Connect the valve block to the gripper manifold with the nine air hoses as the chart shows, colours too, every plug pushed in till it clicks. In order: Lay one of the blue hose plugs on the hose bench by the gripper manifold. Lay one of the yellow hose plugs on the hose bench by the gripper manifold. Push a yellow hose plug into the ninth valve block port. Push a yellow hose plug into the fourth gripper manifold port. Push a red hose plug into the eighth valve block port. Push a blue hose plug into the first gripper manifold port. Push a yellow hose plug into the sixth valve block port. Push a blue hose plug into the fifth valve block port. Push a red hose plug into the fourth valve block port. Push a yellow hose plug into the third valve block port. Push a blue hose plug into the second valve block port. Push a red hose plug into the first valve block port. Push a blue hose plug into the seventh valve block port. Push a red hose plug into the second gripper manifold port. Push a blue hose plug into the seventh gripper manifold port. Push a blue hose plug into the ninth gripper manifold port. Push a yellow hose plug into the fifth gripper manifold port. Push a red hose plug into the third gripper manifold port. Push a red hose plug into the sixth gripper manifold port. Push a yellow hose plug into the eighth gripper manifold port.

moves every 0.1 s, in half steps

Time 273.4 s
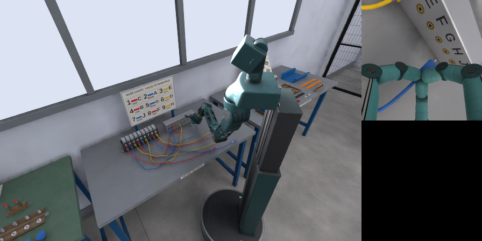C538 R506742553470577557558468575005t500489637i508505633m490506637e550708470

R468528532500486500500t500504497
R478522527500494500500t500505497i499500500
R487514517500498500500i499499500m507496495
R493508508
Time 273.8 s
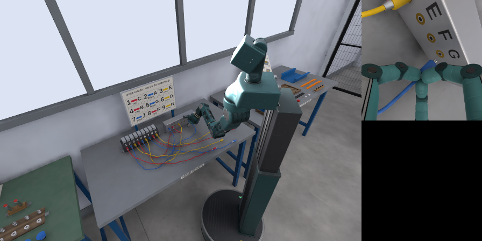C538 R502747558467577555555468577004t500489637i508504633m490506637e548704476

Rt500504497i500500501m506497496
hold
hold
R500500502
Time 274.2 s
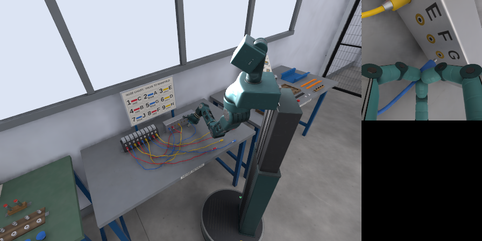C538 R502747558467577555555468577004t500489637i507504633m490506637e547703476

R498500506498498500500
R497500508
R497498508500498498500
R495498508500498498500
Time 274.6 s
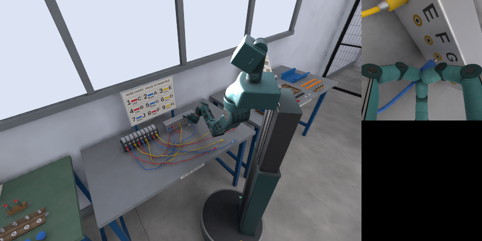C538 R501747560467577554553468578004t500489637i507504633m490506637e547702479

R494500506498498500500
R496500506
R495498508
R495500510
